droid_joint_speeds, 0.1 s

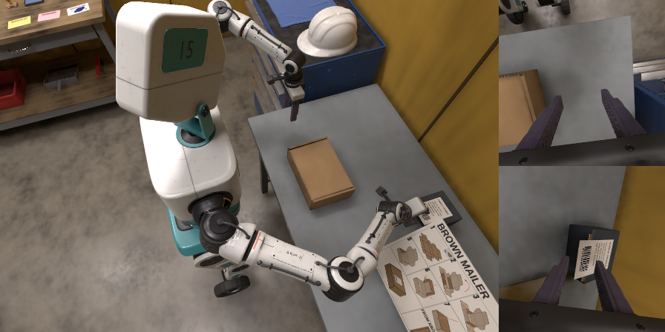R joints 78 41 -100 72 47 -37 148, 722 -305 880, 71 -1 -71, 71 -1 71, 44. L joints 110 48 -120 105 100 -72 50, 455 245 942, 0 0 -100, 3 100 0, 66. Torso joints 398. Base. Camera 89 -484 1928, 11 48 -87, 95 -32 -6

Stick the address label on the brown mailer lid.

[-0.09, -0.23, 0.00, -0.45, 0.18, 0.18, -0.21, 0.65, 0.00, -0.01, 0.00, -0.01, 0.01, -0.01, -0.01, 0.48, -0.005, 0.000, 0.000, 0.00]
